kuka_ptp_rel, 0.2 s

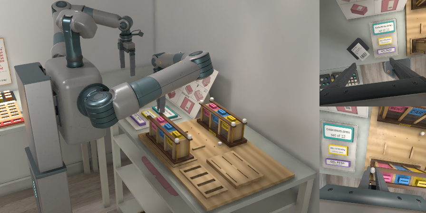R joints 102 1 -104 100 -80 75 -84, 492 118 159, 0 0 -100, 1 -100 0, 18. L joints -22 115 24 120 110 -78 38, 455 445 269, 0 0 -100, 0 -100 0, 128. Torso joints 702. Base. Camera -306 -1423 1040, 41 80 -45, 89 -46 -1

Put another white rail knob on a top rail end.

R: PTP_REL {A1 -0.39, A2 -0.02, A3 -0.30, A4 0.03, A5 -0.45, A6 -0.26, A7 0.11}
R: GRIP(0.0)
